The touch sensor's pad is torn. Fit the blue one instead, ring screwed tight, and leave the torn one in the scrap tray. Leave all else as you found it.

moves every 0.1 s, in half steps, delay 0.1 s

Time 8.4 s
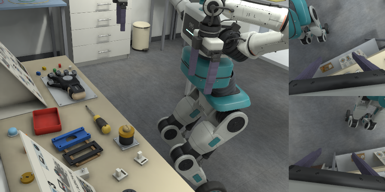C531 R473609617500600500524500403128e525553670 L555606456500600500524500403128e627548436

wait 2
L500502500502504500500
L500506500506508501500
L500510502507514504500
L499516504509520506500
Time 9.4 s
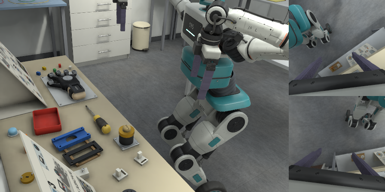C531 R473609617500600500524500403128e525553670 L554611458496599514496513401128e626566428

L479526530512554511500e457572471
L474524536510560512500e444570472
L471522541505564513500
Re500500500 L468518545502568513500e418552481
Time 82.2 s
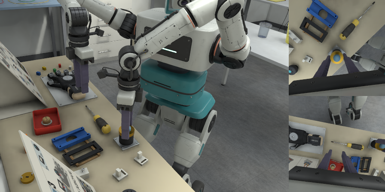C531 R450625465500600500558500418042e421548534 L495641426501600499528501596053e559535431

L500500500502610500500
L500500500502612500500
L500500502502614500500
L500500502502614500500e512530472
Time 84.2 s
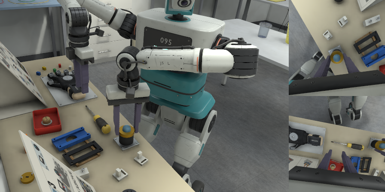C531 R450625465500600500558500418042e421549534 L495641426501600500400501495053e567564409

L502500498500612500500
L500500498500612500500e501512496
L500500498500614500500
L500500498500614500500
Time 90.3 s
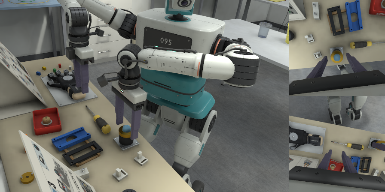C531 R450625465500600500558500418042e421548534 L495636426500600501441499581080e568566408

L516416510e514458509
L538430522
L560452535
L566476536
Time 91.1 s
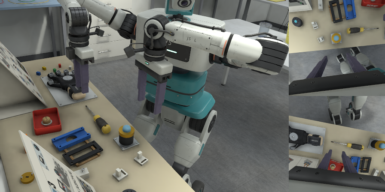C531 R450625465500600500558500418042e421548534 L514620436499600500441499581080e584557408

L505500503500500498500
hold
hold
hold
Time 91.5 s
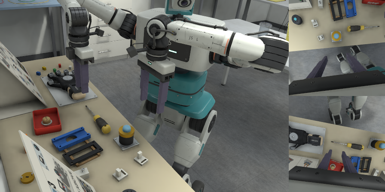C531 R450625465500600500558500418042e421548534 L514620437500600501441499581080e584557408

hold
hold
hold
hold
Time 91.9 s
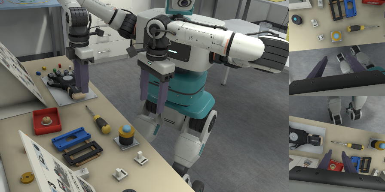C531 R450625465500600500558500418042e421548534 L514620437500600501441499581080e584557408

hold
hold
hold
hold
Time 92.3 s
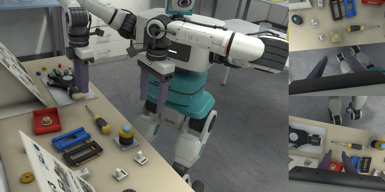C531 R450625465500600500558500418042e421548534 L514620437500600501441499581080e584557408

done
